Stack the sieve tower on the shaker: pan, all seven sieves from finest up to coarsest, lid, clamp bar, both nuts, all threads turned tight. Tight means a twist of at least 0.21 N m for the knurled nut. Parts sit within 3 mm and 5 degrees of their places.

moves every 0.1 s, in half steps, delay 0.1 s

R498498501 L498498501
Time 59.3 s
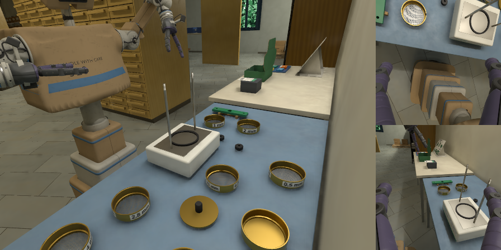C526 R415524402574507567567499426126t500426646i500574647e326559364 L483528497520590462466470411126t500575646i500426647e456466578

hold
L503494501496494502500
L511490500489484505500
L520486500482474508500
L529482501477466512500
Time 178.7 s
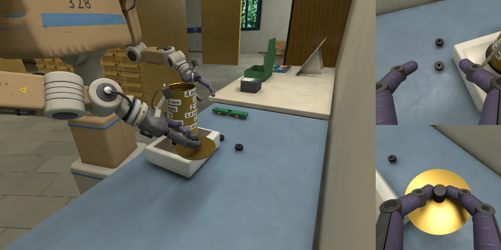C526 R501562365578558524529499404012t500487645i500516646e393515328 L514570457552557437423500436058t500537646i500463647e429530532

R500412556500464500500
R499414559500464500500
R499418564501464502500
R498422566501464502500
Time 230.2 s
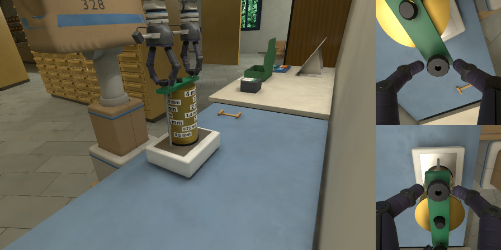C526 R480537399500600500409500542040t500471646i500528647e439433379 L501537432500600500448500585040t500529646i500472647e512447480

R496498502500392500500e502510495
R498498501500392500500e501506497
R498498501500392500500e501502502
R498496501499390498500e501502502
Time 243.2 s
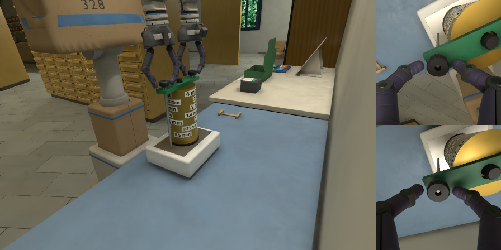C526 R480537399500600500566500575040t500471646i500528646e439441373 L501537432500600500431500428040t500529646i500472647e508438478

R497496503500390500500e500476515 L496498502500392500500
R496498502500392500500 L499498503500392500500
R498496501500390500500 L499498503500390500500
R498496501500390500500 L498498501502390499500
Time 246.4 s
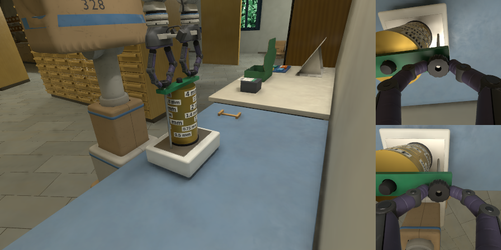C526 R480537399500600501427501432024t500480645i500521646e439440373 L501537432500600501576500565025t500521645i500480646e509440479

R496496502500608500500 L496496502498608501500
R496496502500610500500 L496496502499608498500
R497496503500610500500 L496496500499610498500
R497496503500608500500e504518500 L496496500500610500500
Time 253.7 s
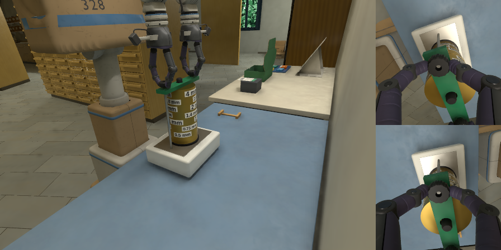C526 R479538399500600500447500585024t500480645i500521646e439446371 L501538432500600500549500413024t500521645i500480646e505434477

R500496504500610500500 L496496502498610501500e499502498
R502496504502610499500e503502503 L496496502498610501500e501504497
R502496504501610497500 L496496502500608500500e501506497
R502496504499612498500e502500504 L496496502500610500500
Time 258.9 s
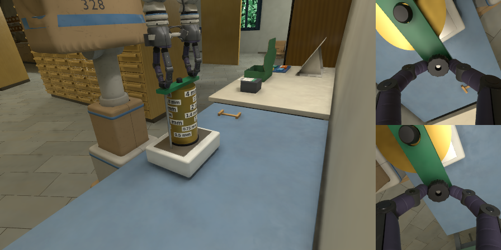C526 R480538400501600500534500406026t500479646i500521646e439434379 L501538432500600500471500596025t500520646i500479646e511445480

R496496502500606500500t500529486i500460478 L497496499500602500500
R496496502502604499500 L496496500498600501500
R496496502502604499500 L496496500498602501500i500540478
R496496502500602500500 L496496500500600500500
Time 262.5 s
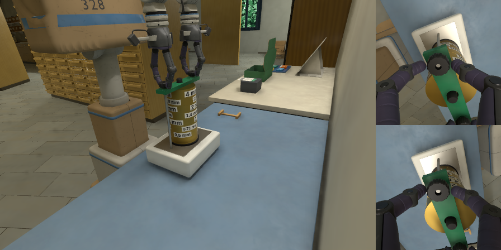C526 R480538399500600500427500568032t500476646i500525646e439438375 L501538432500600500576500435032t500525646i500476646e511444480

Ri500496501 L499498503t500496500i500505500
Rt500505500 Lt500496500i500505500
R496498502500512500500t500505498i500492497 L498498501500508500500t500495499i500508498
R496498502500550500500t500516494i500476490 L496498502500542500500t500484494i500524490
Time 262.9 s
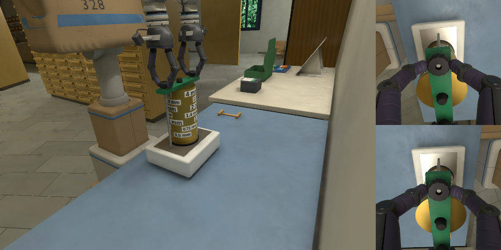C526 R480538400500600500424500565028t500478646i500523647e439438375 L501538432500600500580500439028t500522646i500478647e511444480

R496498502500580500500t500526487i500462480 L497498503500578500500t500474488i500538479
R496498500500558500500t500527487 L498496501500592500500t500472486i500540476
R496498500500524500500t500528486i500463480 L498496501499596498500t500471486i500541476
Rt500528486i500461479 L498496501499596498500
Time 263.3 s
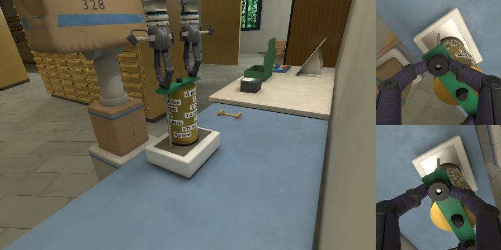C526 R480538399500600500454500589025t500480645i500521646e439441373 L501538432500600500527500404024t500521645i500480646e509441479

L498496501500596500500t500472487e486480493
L498496501500596500500
L498496501498590501500
L498496501498556501500
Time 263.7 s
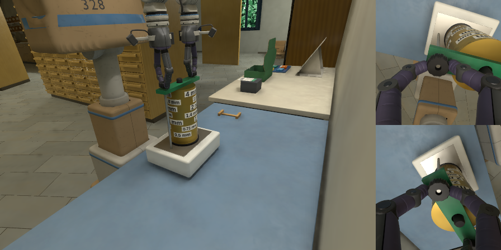C526 R480538399500600500455500589025t500480645i500521646e439441373 L501538432500600500458500409024t500520645i500480646e506436478

hold
hold
hold
R496496502500544500500 L498496501500548500500
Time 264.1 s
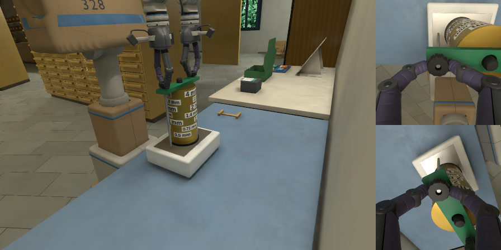C526 R480538399500600500455500589025t500480645i500521646e439441373 L501538432500600500450500413024t500520645i500480646e506436478

R496496502500588500500e503516497 L498496501500586500500
R494498502499604498500 L498496501499562498500e497500497
R494496502500604500500 L498496501499524498500
R497496503500606500500
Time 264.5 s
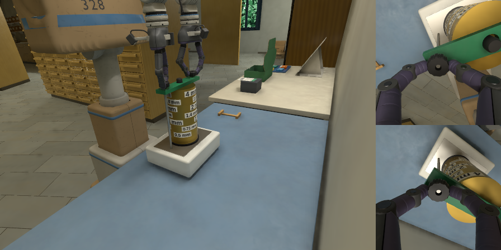C526 R480538399501600500524500597024t500480645i500520646e439445372 L501538432500600500419501441024t500521645i500480646e505435477

R497498503500600500500e504516498
R497496503500560500500
R497496503500522500500
hold
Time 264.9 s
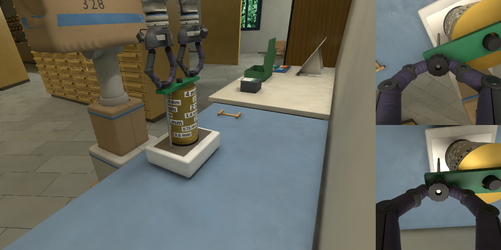C526 R480538399500600500566500575024t500480645i500520646e439447371 L501538432500600500419501441024t500521645i500480646e505435477

hold
R497496503500526500500e501498502 L498496501498546501500e500504500
R497496503500550500500e500490504 L498496501498586501500
R497496503500536500500 L498496501500564500500e497500497
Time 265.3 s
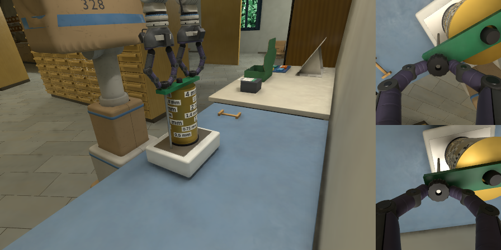C526 R480538400500600500579500561024t500480645i500520646e439446371 L501538432500600500405500469024t500521645i500480646e505434477

R498496501500514500500
R500498500 L498496494498506501500
hold
hold
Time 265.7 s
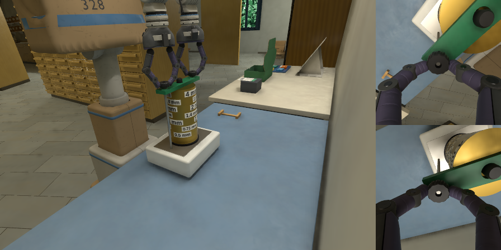C526 R480538400500600500582500557024t500480645i500520646e439446372 L501538433500600500402500478024t500520645i500480646e505434478

Rt500521491i500470486 Lt500479491i500532485
R500496500499500498500t500508498i500489497 L497496493500500500500t500493497i500512496
Rt500499500i500501500 Lt500501500i500499500
R500494500502500499500t500497500i500503500 L497492493t500503500i500497500
R498476501t500496500i500505500 L498474494t500504500i500496500
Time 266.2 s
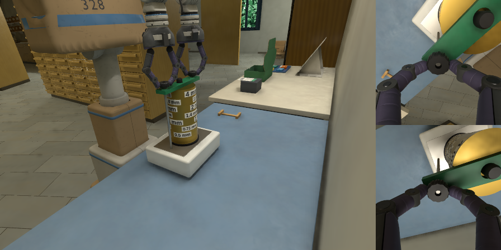C526 R480538400500600500582500558029t500476646i500522646e439446371 L501538432500600500402500478029t500523645i500477646e505434477

R494454500t500490500i500512500 L496454502t500512500i500489500
R485444495t500489500i500510501e485458495 L498444516i500489500
R473446488t500493500e476448490 L502446532500498500500t500507500i500492500
R453456470t500498500e460456467 L509458557i500497500
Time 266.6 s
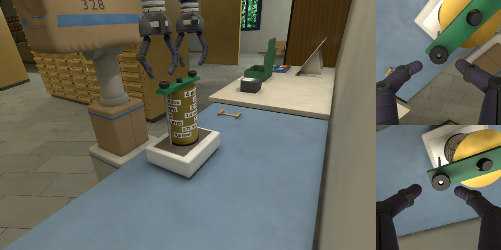C526 R477527398501600500582499558050t500466646i500532647e435437369 L502527435500600500403500478050t500534645i500467646e505426483

R434470456i500501500 L515470581t500500501
R428478452 L517476586
R429480454 L515480581
R441484464 L512484564
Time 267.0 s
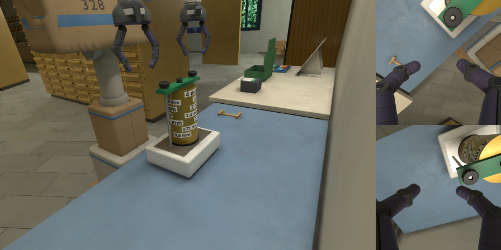C526 R463522388501600501582499558050t500466646i500533647e422432357 L505522452500600499403500477051t500534646i500467646e511420499

R459488476 L507488547
R479492487 L503492527
hold
hold
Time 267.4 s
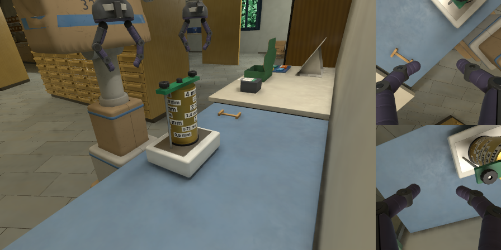C526 R458520384501600501582499558050t500466646i500533647e417431353 L506520458500600500403500477051t500534646i500467646e512419505

hold
hold
hold
hold
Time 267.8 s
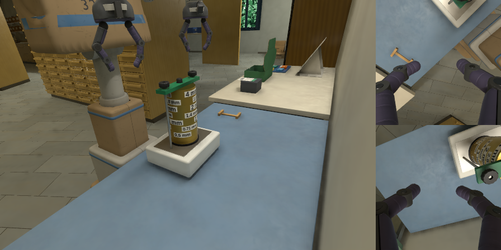C526 R458521384500600501582499558050t500466646i500533647e418431353 L506520458500600500403500477051t500534646i500467646e512419505

hold
hold
hold
L498498501
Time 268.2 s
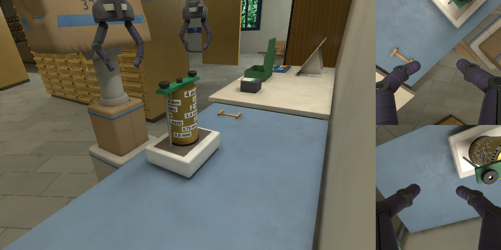C526 R458521384500600501582499558050t500466646i500533647e418431353 L506520458500600500403500477051t500534646i500467646e512419504

hold
hold
hold
hold
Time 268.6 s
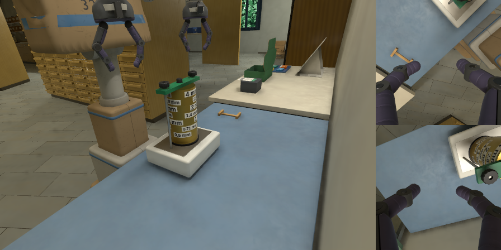C526 R458521384500600501582499558050t500466646i500533647e418431353 L507520458500600500403500477051t500534646i500467646e512419504

done
